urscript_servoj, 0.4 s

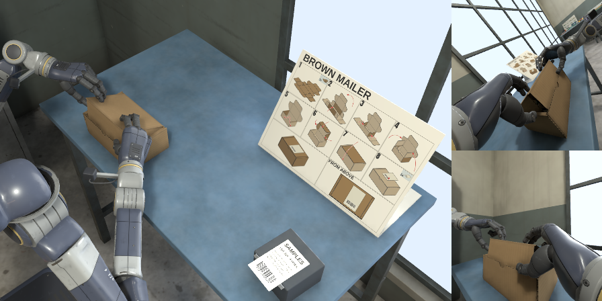R joints 77 47 -120 119 53 5 22, 401 17 915, 24 88 -42, 69 15 70, 49, tips 15 14 124, 24 77 126, 6 78 125, -10 40 66, -22 39 60. L joints 80 28 -57 115 91 -83 -46, 411 170 916, 29 -50 -82, -43 70 -58, 47, tips 15 -16 124, 23 -80 126, 6 -77 126, -10 -40 66, -21 -39 60. Torso joints 474. Base. Camera -9 -850 1864, 45 49 -75, 74 -67 0
servoj([1.3481, 0.8286, -2.0975, 2.0730, 0.9218, 0.0908, 0.3794]) # right
rq_move(126) # right
set_thumb([0.015, 0.014, 0.124]) # right
set_index([0.024, 0.077, 0.126]) # right
set_middle([0.006, 0.078, 0.125]) # right
set_ring([-0.010, 0.040, 0.066]) # right
set_little([-0.022, 0.039, 0.060]) # right
servoj([1.3912, 0.4856, -0.9919, 2.0135, 1.5829, -1.4494, -0.8077]) # left
rq_move(129) # left
set_thumb([0.015, -0.016, 0.124]) # left
set_index([0.023, -0.080, 0.126]) # left
set_middle([0.006, -0.077, 0.126]) # left
set_ring([-0.010, -0.040, 0.066]) # left
set_little([-0.021, -0.039, 0.060]) # left
set_torso([0.474])
set_base([0.000, 0.000, 0.0000])

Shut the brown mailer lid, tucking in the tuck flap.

servoj([1.3308, 0.8449, -2.1034, 2.0629, 0.9177, 0.1205, 0.3844]) # right
rq_move(135) # right
set_thumb([0.010, 0.017, 0.124]) # right
set_middle([0.006, 0.077, 0.125]) # right
set_little([-0.021, 0.040, 0.060]) # right
servoj([1.3948, 0.4836, -0.9946, 2.0151, 1.5831, -1.4583, -0.8101]) # left
rq_move(136) # left
set_thumb([0.015, -0.017, 0.124]) # left
set_index([0.024, -0.074, 0.125]) # left
set_little([-0.021, -0.039, 0.059]) # left
set_base([0.000, 0.000, -0.0001])
